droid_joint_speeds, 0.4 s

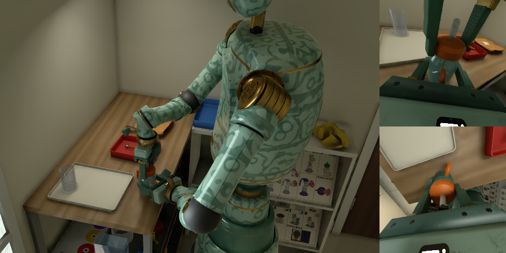R joints 38 -1 -59 91 80 -137 132, 373 38 94, 0 0 -100, -27 -96 0, 56. L joints 40 37 -106 98 -62 -52 -44, 370 40 47, 71 -66 -23, -68 -73 0, 61. Torso joints 364. Base. Camera 256 1029 909, -2 -85 -53, -100 -1 5

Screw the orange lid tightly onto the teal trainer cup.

[-0.07, -0.05, 0.09, 0.00, -0.04, -0.11, 0.64, 0.32, 0.00, 0.00, 0.00, 0.00, 0.00, 0.00, 0.00, 0.59, 0.000, 0.000, 0.000, 0.000]
